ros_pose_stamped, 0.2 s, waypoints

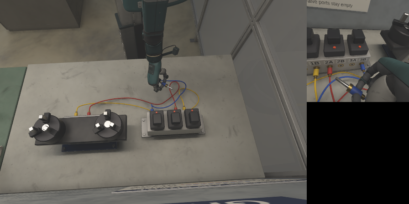R 390 -23 127, 13 45 -88, 60 -74 -29, 2, tips 17 34 106, 19 58 108, 7 45 62. Base. Camera 751 -184 844, -38 11 -92, 30 95 -1
pose: {position: {x: 0.3904, y: -0.0232, z: 0.1268}, orientation: {x: -0.924, y: -0.296, z: -0.136, w: 0.202}}
gripper: {position: 0.0021}
thumb: {thumb_x: 0.0168, thumb_y: 0.0344, thumb_z: 0.1060}
index: {index_x: 0.0187, index_y: 0.0576, index_z: 0.1083}
middle: {middle_x: 0.0067, middle_y: 0.0454, middle_z: 0.0621}
base: {forward: 0.0000, left: 0.0000, turn_left: 0.000}

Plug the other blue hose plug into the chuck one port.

pose: {position: {x: 0.3739, y: -0.0765, z: 0.1247}, orientation: {x: -0.946, y: -0.214, z: -0.150, w: 0.193}}
gripper: {position: 0.0000}
thumb: {thumb_x: 0.0209, thumb_y: 0.0544, thumb_z: 0.0946}
index: {index_x: 0.0228, index_y: 0.0386, index_z: 0.0934}
middle: {middle_x: 0.0067, middle_y: 0.0455, middle_z: 0.0621}
base: {forward: 0.0006, left: 0.0000, turn_left: 0.001}
